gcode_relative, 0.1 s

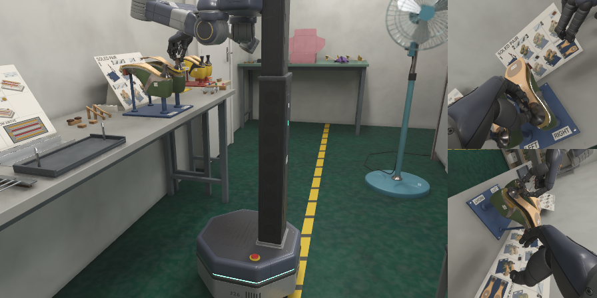R 464 -310 1123, 50 0 -86, -1 100 0, 58, tips 15 10 124, 24 84 125, 7 84 126, -10 40 66, -21 39 59. L 380 -98 1102, 11 -1 -99, -99 -2 -11, 15, tips 16 -30 124, 24 -60 126, 6 -61 125, -10 -43 56, -22 -42 51. Base. Camera -380 1421 1203, 31 -89 -32, -95 -32 -3

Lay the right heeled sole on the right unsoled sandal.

T1 G91 G1 X0.0 Y0.0 Z0.0 A0.0 B0.0 C0.0 S58.6
T2 G91 G1 X0.5 Y0.2 Z-4.2 A-0.1 B-0.2 C0.3 S0.0
